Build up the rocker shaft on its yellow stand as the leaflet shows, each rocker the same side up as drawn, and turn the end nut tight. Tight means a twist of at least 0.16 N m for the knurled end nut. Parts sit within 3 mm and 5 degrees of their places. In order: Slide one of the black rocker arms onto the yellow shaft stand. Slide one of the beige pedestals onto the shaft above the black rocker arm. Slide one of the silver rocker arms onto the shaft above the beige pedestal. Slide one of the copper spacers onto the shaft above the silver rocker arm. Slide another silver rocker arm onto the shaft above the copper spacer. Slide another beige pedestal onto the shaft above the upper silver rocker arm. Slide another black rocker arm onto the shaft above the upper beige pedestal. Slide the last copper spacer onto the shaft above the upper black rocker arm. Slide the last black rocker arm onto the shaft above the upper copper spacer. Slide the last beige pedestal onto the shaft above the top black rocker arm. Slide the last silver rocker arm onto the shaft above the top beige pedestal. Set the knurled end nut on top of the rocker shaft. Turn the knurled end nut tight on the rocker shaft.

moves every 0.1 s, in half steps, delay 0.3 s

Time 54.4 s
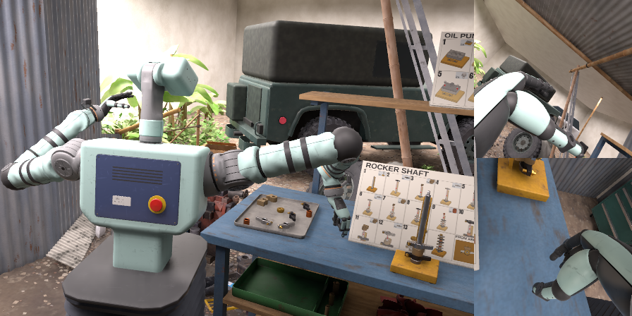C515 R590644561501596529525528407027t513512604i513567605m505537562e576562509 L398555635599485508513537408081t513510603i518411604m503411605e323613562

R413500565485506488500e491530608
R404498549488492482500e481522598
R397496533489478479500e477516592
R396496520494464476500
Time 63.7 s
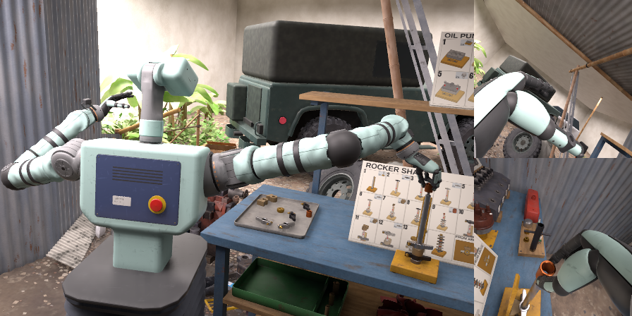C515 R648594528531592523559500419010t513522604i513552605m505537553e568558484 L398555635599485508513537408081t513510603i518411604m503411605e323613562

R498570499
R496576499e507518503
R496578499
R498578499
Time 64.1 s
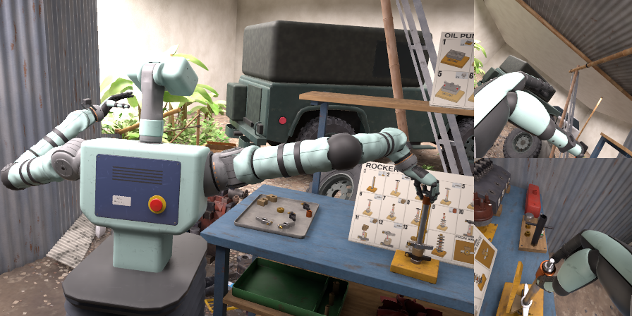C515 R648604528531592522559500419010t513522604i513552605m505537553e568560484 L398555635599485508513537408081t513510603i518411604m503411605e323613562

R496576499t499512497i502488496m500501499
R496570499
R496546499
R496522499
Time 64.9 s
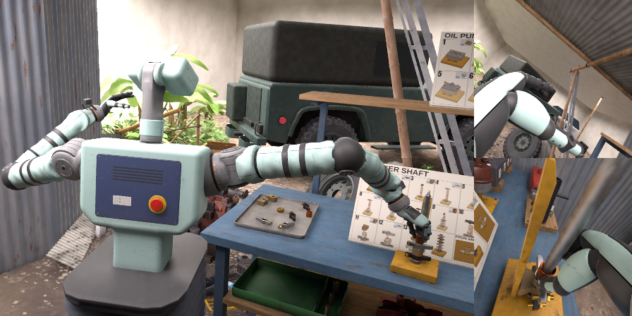C515 R648635528531592523559500419010t512523604i513553605m505538552e572564490 L398555635599485508513537408081t513510603i518411604m503411605e323613562

R498498499t501508498i502491497
Rt500503499i500497499
Rt500499500i500501500
Ri499501500
Rt500498500i500502500
Rt500497500i500502500
R493490495t500494500i500507500m500500501
R487484491t500489500i500512500m500499505
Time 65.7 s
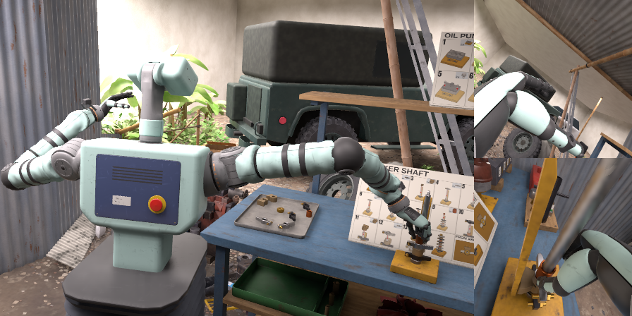C515 R648635528531592523559500419012t513521604i513555606m505538552e572564490 L398555635599485508513537408081t513510603i518411604m503411605e323613562

R478476485i500511500
R465470484t500495501m500500505
R444478502501500503500m500500505
R428492526503500508500
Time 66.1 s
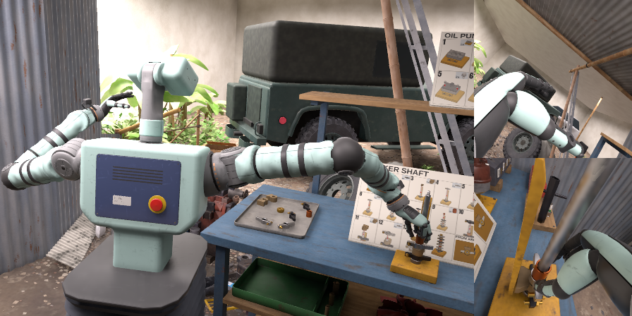C515 R646633527531592523559500419024t513514604i513563606m505537555e571563488 L398555635599485508513537408081t513510603i518411604m503411605e323613562

R424512546504502512500m500499504
R428526558503504514500
R432532566504504517500e520508538
R434534567505506519500e522512547
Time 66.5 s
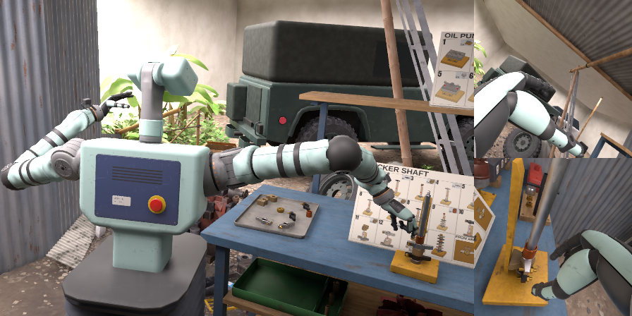C515 R633630530528593524559503419029t513511605i513568606m505537561e568561482 L398555635599485508513537408081t513510603i518411604m503411605e323613562

R435534567505510519500e523508556
R437534570504512519500
R441532574504514517500
R445532575504516517500
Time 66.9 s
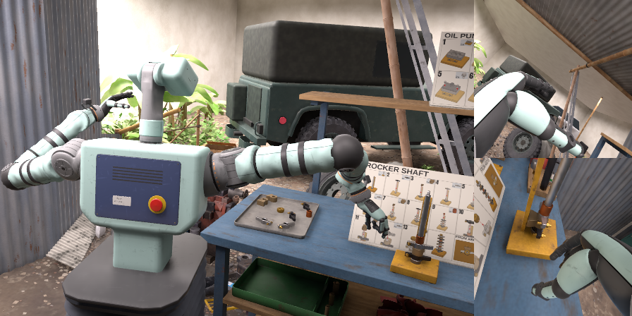C515 R618638545518595526554513417028t513511605i513568606m505536563e572562490 L398555635599485508513537408081t513510603i518411604m503411605e323613562

R450526579503518514500
R451520582502518507500
R444504577497508492500
R434488565492494477500
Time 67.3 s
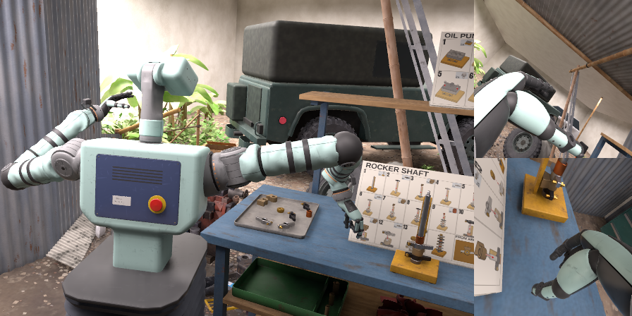C515 R605646562509596527542521412028t513511605i513568606m505536563e576563506 L398555635599485508513537408081t513510603i518411604m503411605e323613562

R417482543493474474500
R405484523495460474500e490490541
R402490516497454480500
R402496514498456484500
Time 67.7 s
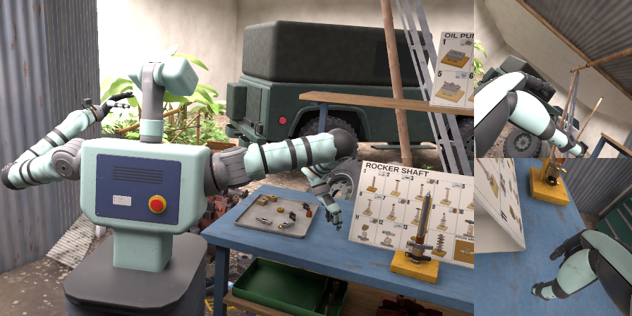C515 R589647579520595523546512412028t513511605i513568606m505536563e576564528 L398555635599485508513537408081t513510603i518411604m503411605e323613562

R403500518498460489500
R405504523498464493500
R416508528499472497500
R433508528501480498500
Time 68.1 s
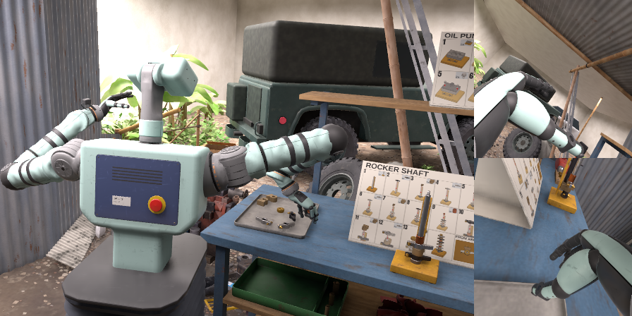C515 R570646582525593529571503430028t513511605i513568606m505536563e574563535 L398555635599485508513537408081t513510603i518411604m503411605e323613562

R456504519500488500500
R474502511
R490500505
R498498499
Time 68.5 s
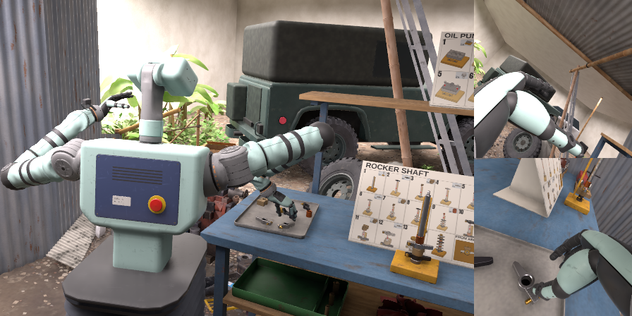C515 R553648589522592533584500445028t513511605i513568606m505536563e569564551 L398555635599485508513537408081t513510603i518411604m503411605e323613562

hold
R501498498500498500500
hold
hold
hold
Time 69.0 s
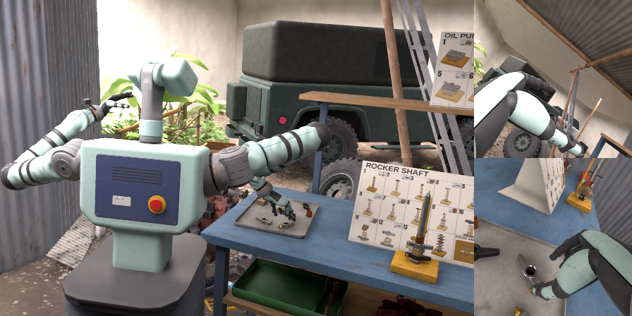C515 R550648590521592533584500446028t513511605i513568606m505536563e567565554 L398555635599485508513537408081t513510603i518411604m503411605e323613562

hold
R503498497
hold
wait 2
R509504505t500504500i500495500
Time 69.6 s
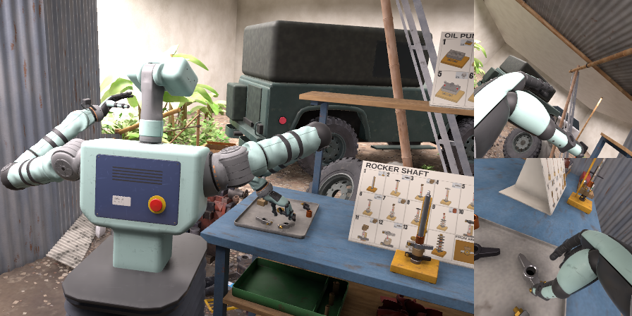C515 R551648590521592533585500447028t513511605i513568606m505536563e567565554 L398555635599485508513537408081t513510603i518411604m503411605e323613562

R515514512
R518530514t500505500i500495500
R518540514t500506500i500494500
R510534508i500494500
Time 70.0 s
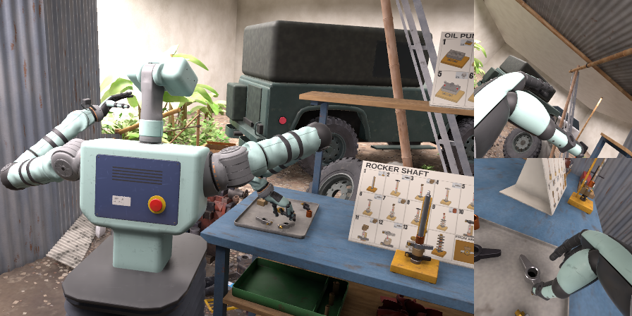C515 R552649591521592533585500447026t513512605i513566606m505536563e567565554 L398555635599485508513537408081t513510603i518411604m503411605e323613562

R503522499t500506500i500494500
R500510496t500506499i500494499
Rt500507499i500494499
Rt500501500i500499500
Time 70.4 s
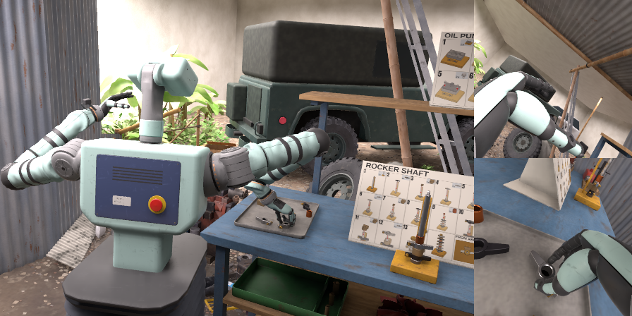C515 R555657594521592532585500447017t513518605i513559606m505536563e567570556 L398555635599485508513537408081t513510603i518411604m503411605e323613562

Rt500506499i500494499m500500499
Rt501511497i502489497m500500497
Rt501515496i502485496
Rt501514496m500500497
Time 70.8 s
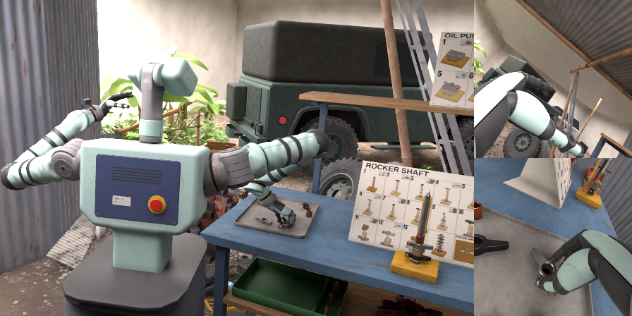C515 R555658593521592533585500447013t513521605i513557606m505536563e567571557 L398555635599485508513537408081t513510603i518411604m503411605e323613562

Rt501514496i502485496m500500497
hold
Rm500500497
hold
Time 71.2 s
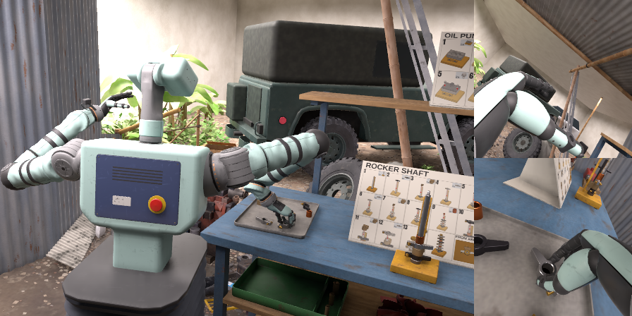C515 R555658593521592533585500447011t513523605i513555605m506536559e567571556 L398555635599485508513537408081t513510603i518411604m503411605e323613562

R501490498
R503480497m500500498
R512464492501502503500
R527452480503504508500
R555456463505512519500m500501498
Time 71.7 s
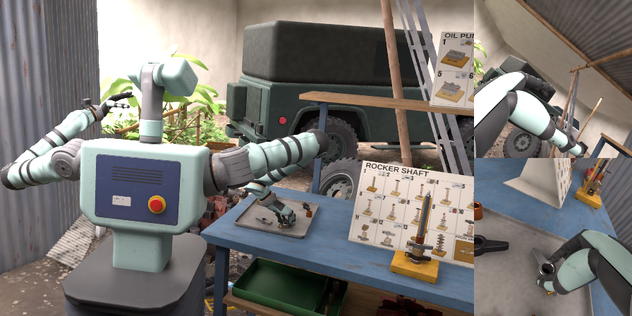C515 R555658593521592533585500447010t513523605i513555606m506536556e567571556 L398555635599485508513537408081t513510603i518411604m503411605e323613562

R578468449506522530500
R578476438509528538500
R567478432510534540500
R554470427508540535500
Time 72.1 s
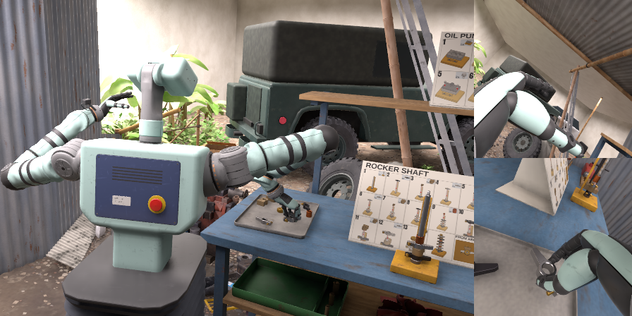C515 R561649589515593534582508443011t513523605i513555606m506537554e573565542 L397555635599485508513537408081t513510603i518411604m503411605e323613562

R541458422506544530500
R532448418502548522500
R525440418499550515500
R525434419496548509500e479506421
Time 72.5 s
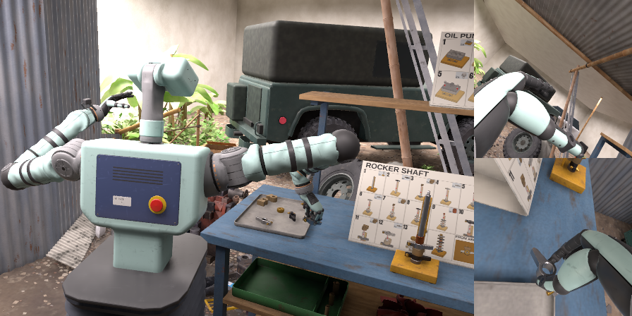C515 R576644575497592539558533426011t513523605i513555606m506537553e577563512 L398555635599485508513537408081t513510603i518411604m503411605e323613562

R525428424494544504500
R529426430490540498500
R535426436487536495500
R542424446487530491500
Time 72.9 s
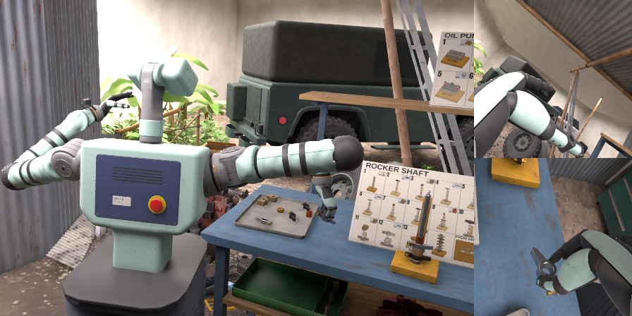C515 R583631557500591541523540411011t513523605i513555606m506537553e572563490 L398555635599485508513537408081t513510603i518411604m503411605e323613562

R550422453484524487500
R562426462482514485500e494470510
R573432472481506482500
R582440482479498481500
